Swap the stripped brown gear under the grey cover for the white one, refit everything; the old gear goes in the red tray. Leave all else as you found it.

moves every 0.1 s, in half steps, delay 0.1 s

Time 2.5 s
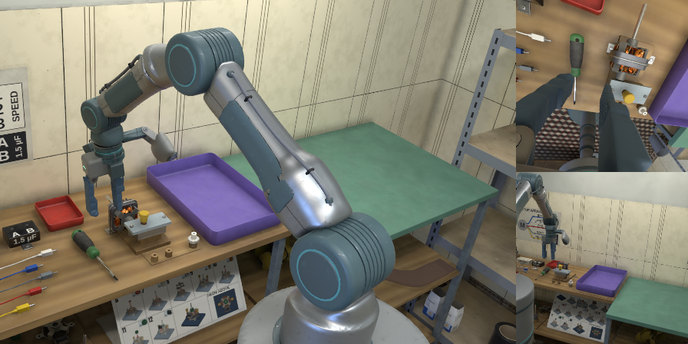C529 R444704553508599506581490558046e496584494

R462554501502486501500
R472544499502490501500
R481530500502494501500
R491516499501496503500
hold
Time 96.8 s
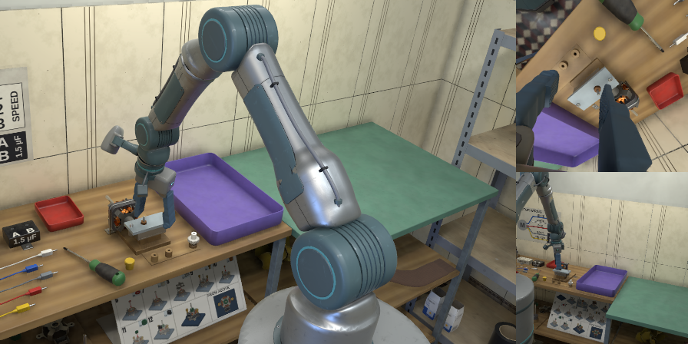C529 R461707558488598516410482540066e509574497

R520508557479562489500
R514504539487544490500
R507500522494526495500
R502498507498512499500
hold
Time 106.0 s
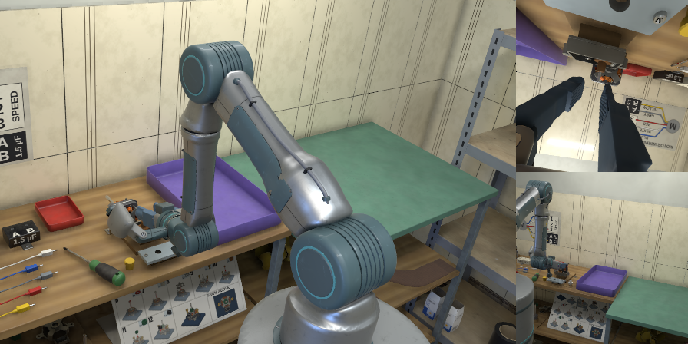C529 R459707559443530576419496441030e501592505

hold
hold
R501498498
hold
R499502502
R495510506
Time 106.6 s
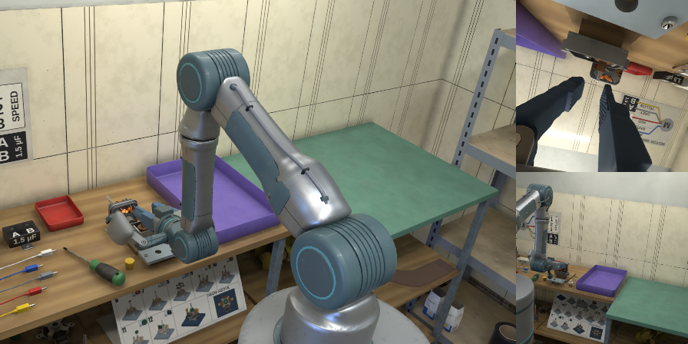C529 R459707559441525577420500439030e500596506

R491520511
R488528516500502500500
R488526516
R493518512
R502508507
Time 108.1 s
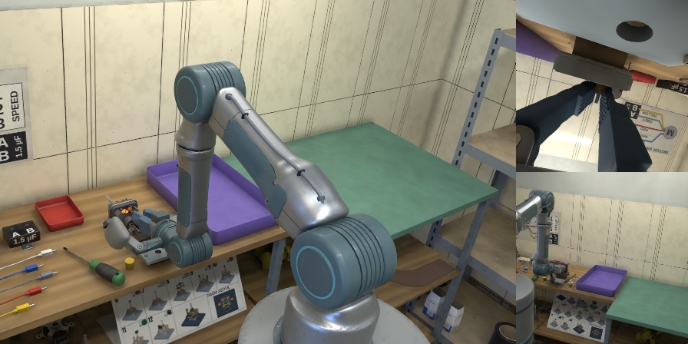C529 R457714564442526577420500440010e499604509

hold
hold
R502492497
R502488497
R502480497
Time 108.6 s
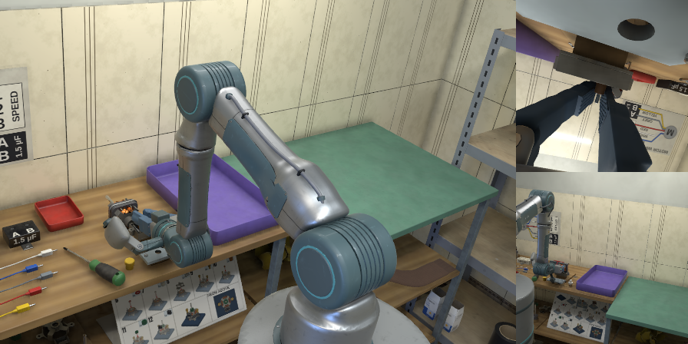C529 R457714564442525577420500440010e499603509

R501474496
R501466496
R501460496
R501454496
R501452496
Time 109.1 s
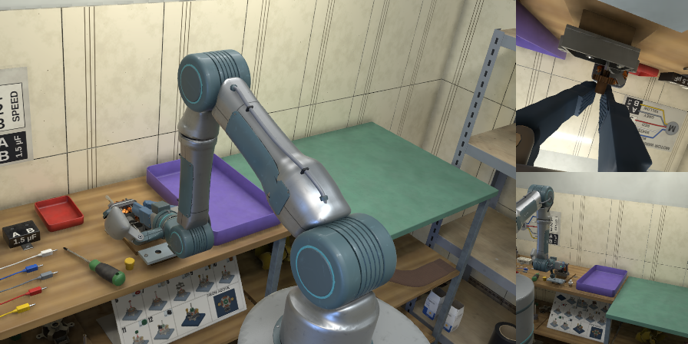C529 R457707564442526577420500440010e500597507

R501460498
R500470500
R500484500
hold
hold
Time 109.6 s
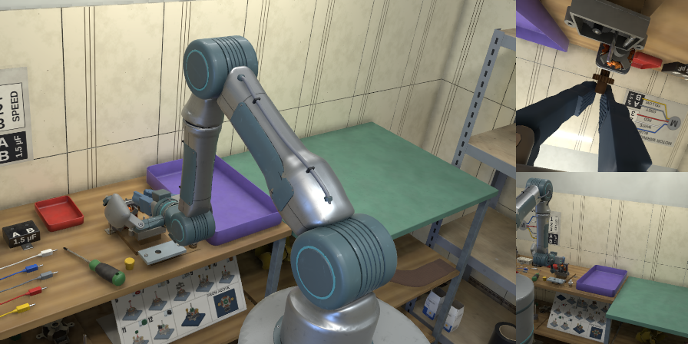C529 R457700564442526577420500440010e502590504

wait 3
R488496499497498498500
R472494501494496495500
R445490506490492493500
R423490508489490489500
R405492513487488487500
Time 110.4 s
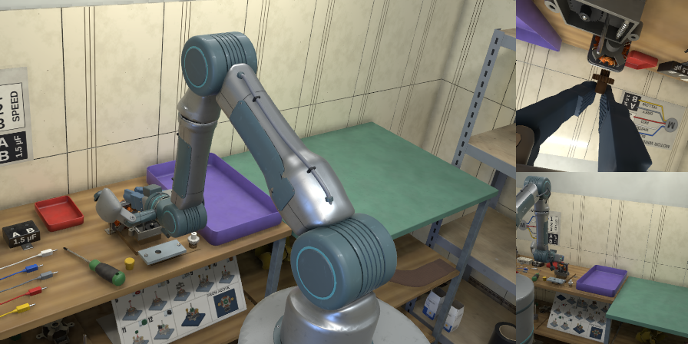C529 R449699566440531574422500437010e502587502

R395496517485488487500
R392504527488490490500
R392512535491492492500
R394526542494492495500
R398534545496494496500
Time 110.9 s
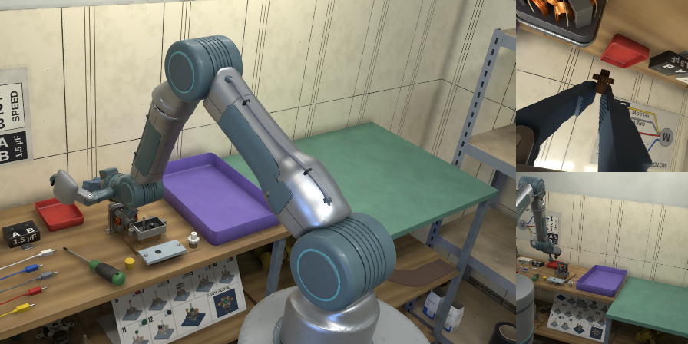C529 R421701573438544565428500431010e495588497

R408542542499494499500
R416544535499496499500
R432544526500496500500
R443538517500496500500
R463530511
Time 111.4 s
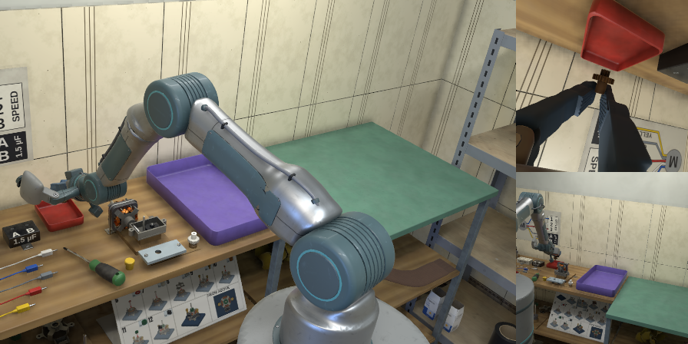C529 R399712582437547561431500428010e487608500

R476520507
hold
R499500499
hold
hold
hold
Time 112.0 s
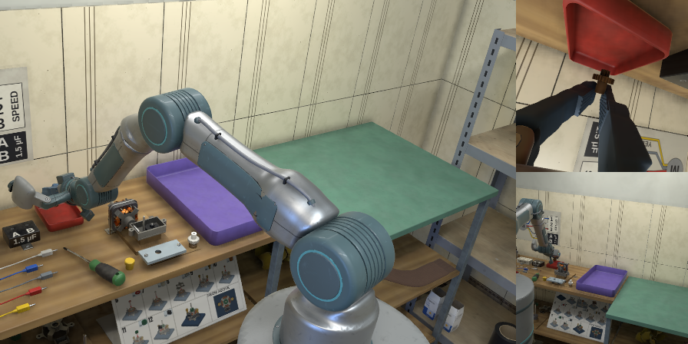C529 R395716584436547561431500427010e484616500

hold
R503498500
hold
hold
R501496499
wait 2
R501508499
R501520499
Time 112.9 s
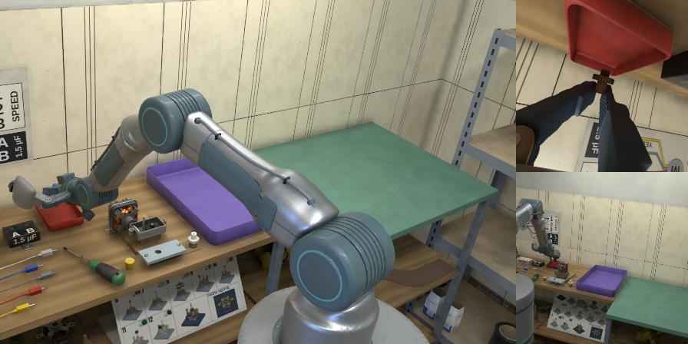C529 R395716584436547561431500427010e484616500

R503532497
R500532497
R500526497
R500516497
hold
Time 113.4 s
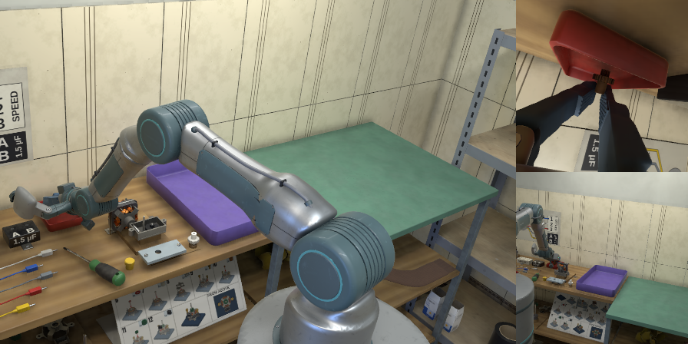C529 R395723584436547561431500427010e484623501

hold
R503498497499500499520
hold
hold
hold
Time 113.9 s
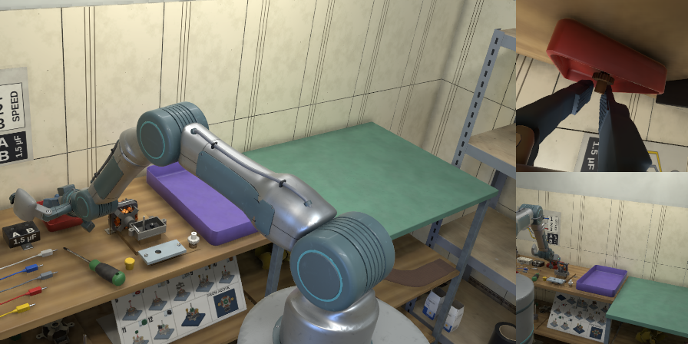C529 R395724584436547561431500427026e484624501

hold
hold
R500494497
R500490497
R501478496
R506462494
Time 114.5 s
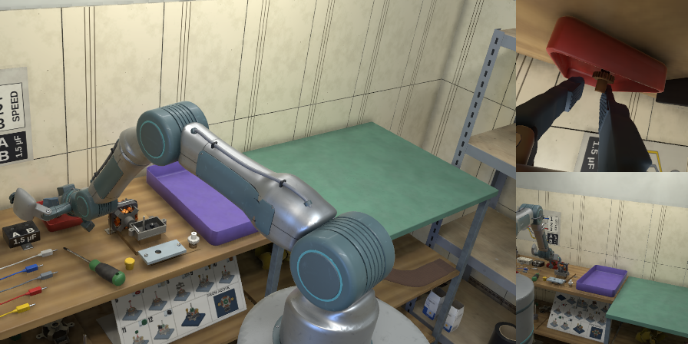C529 R395724584436547561431500427030e484623501

R520438492
R538420491501502501490
R564412488501504501500
R585418481501506501500
R603430476501510501500
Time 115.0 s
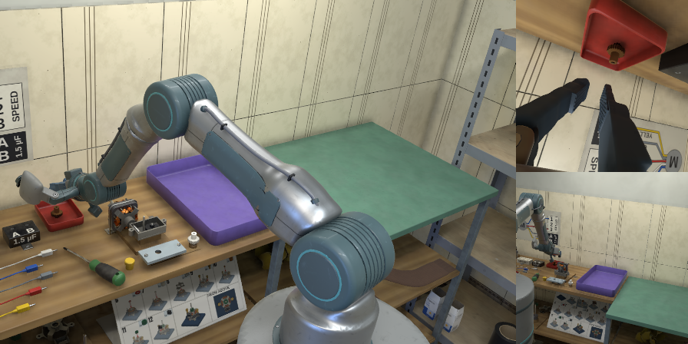C529 R402709582437547562430500428020e488606500

R617446473503512503500
R627460472504514504500
R630470470506514505500
R631482469507516504500
R634494469509518505500
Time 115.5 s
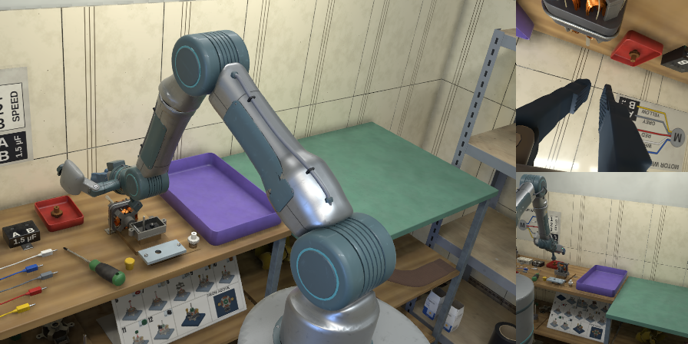C529 R432696576442543569424500436020e499585498

R633508468509520505500
R634518470510520507500
R632526470510522507500
R628532471510522506500
R614538473511520504500
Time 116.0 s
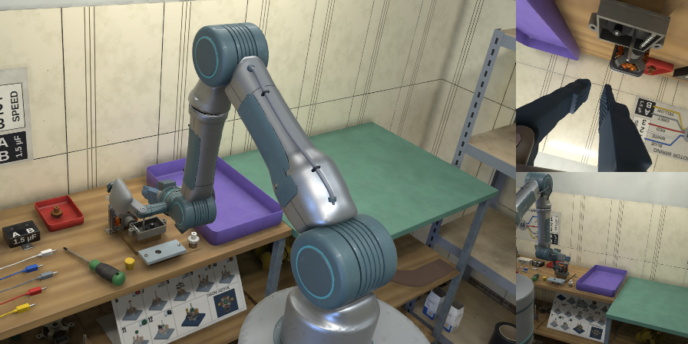C529 R465698568452534581414500449020e507583503

R600544476510518503500
R577546481507516504500
R555544486505512503500
R535534489504508502500
R523522492
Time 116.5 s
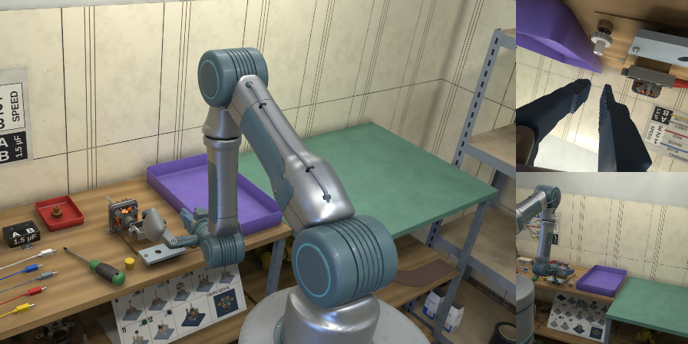C529 R488710563463527589408500461020e508598513

R510508496502502501500
hold
R501498498
hold
hold
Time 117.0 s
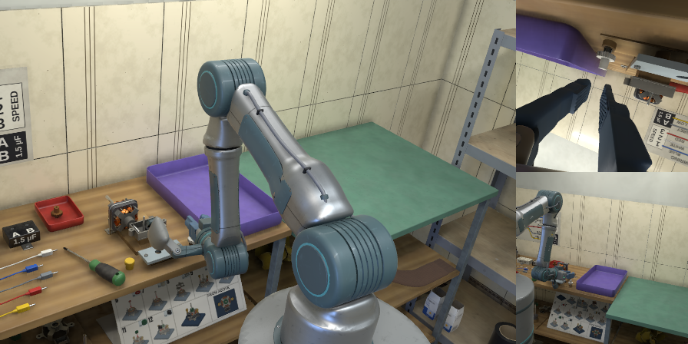C529 R491713563464526590407500463020e508603515

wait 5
R500496496
hold
hold
hold
R498504506
R495510513
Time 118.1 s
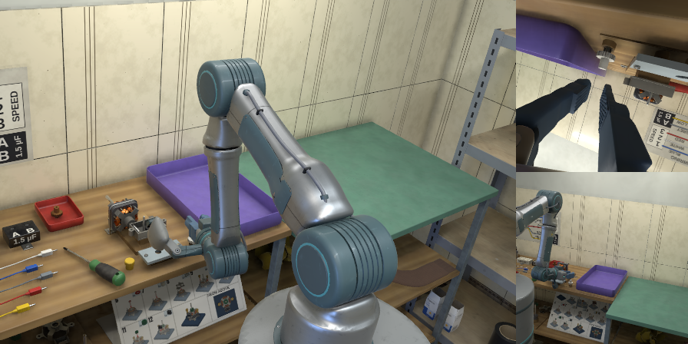C529 R491713562464526590407500463020e508603515

R493520519
R493526517
R496528509
R501524503
R503516497
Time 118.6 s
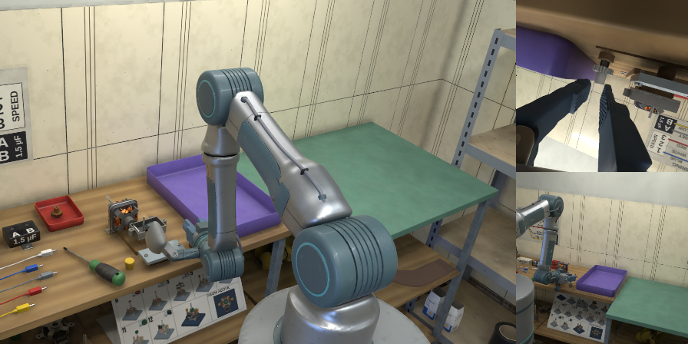C529 R489719567464526590407500463020e508608517

R505506498
hold
hold
hold
R499496497500502500480
hold
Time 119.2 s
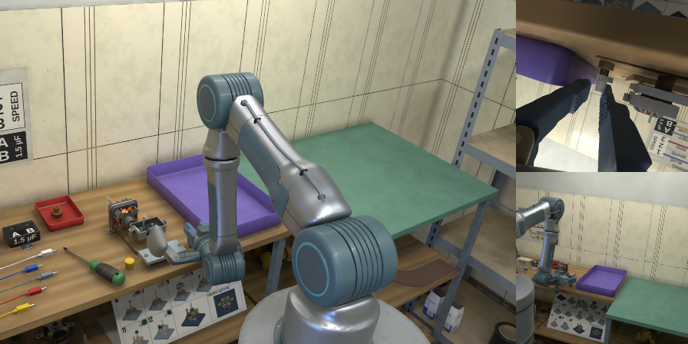C529 R490721567464526590407500463020e508611518

hold
hold
hold
hold
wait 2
R501492498
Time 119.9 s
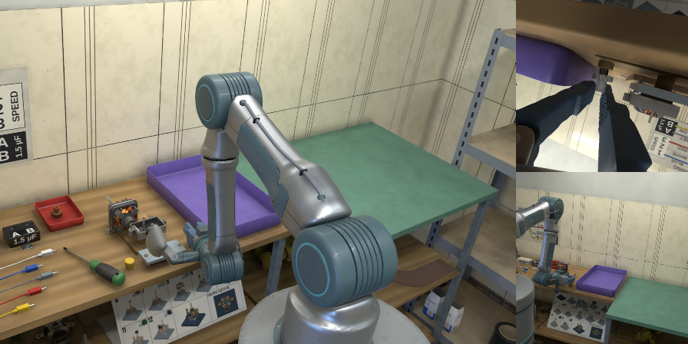C529 R490721567465526590407500464012e508611517

R501486498
R501474498
R499462497500498500500
R491450496500496500500
R478442496502494501500
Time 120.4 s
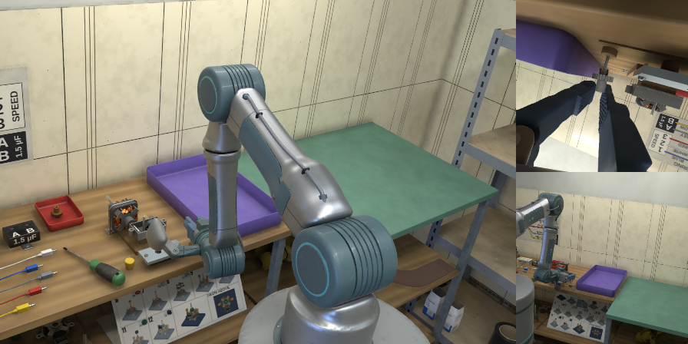C529 R490715567464526590407500463012e508606516

R457440493502490501500
R440440492500484500500
R425450491500480500500
R418460490500480500500
R417474490500480500500
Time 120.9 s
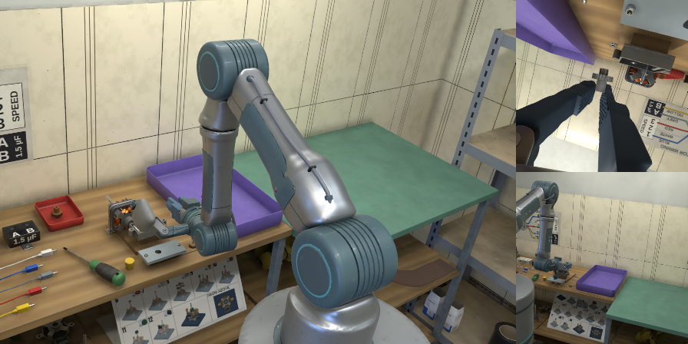C529 R476702565454526585412500452012e508592509

R423482491500480500500
R435494491500484500500
R449500493500488500500
R467502494500492500500
R479502495
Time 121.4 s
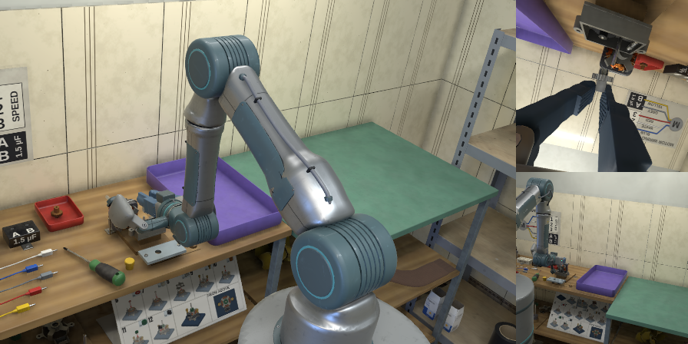C529 R459700564443526578419500441012e503589504

hold
hold
hold
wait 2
R501498498499500502500
R501498498496500502500
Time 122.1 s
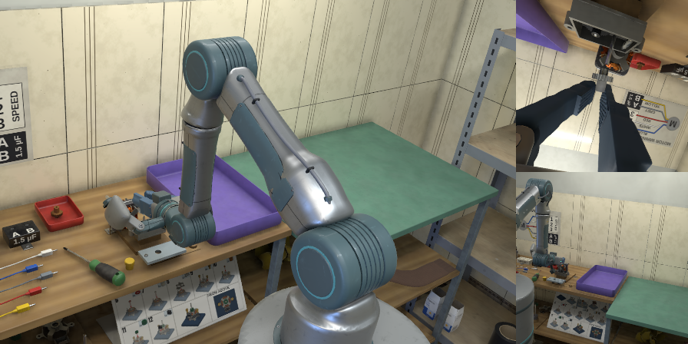C529 R457700564442526577420500440012e502590504

R502500497492500504500
R502500497492500504500
R503502497492500504500
R501506498
R500508497
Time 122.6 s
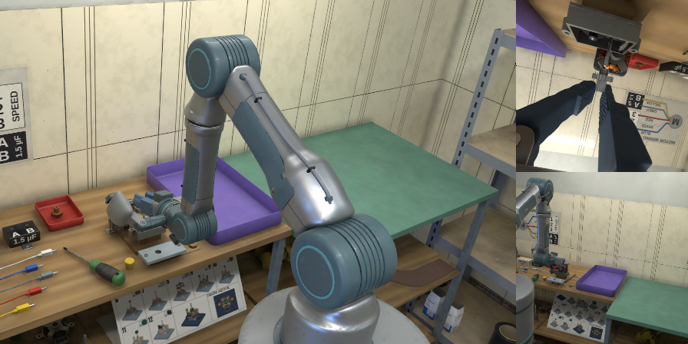C529 R457701564441529575420493440012e503589504

R500510497
R500508497
R503508497
R501508499
R500508497
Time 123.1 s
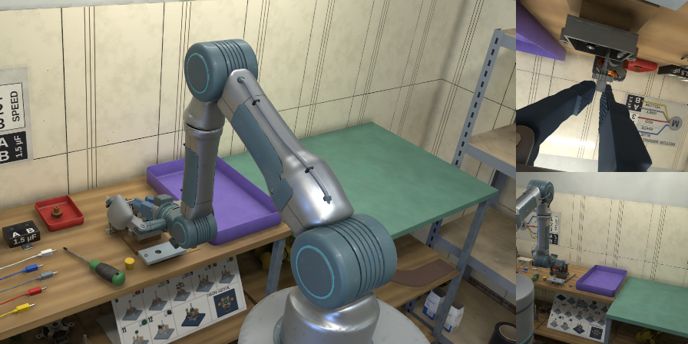C529 R458704564441529575420493440012e503591506

R500508497
R501510496
R500510497
R500510497
R500508497
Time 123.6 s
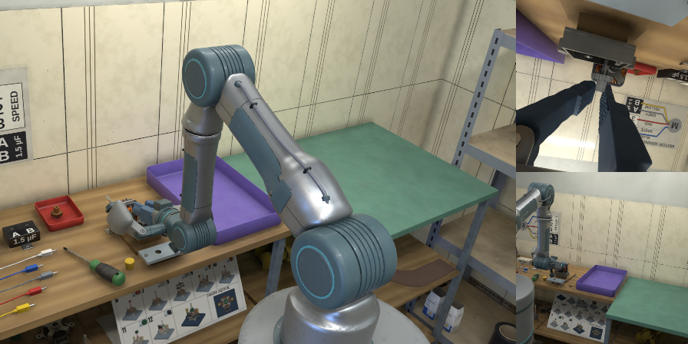C529 R457707564441529575420494440012e502595507

R501508496
R503508497
R500510497
R500510497
R500508497
